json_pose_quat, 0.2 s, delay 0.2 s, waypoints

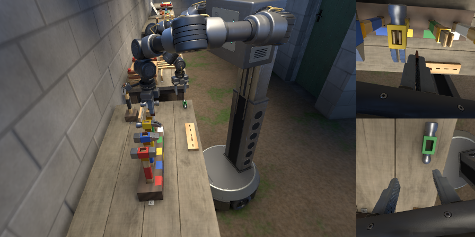R 251 -291 151, 0 0 -100, -100 2 0, 56. L 558 87 314, -1 -1 -100, -49 -87 1, 4. Base. Camera 714 841 818, -29 -75 -59, -92 39 -5
{"right": {"position": [0.251, -0.291, 0.151], "rotation": [0.000, -0.700, 0.714, 0.000], "gripper": 0.056}, "left": {"position": [0.558, 0.087, 0.314], "rotation": [0.004, 0.967, -0.255, -0.002], "gripper": 0.004}, "base": [0.000, 0.000, 0.000]}

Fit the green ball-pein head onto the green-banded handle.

{"right": {"position": [0.213, -0.316, 0.073], "rotation": [-0.001, -0.596, 0.803, -0.001]}, "left": {"position": [0.593, 0.112, 0.320], "rotation": [0.003, 0.984, -0.176, 0.001], "gripper": 0.000}}
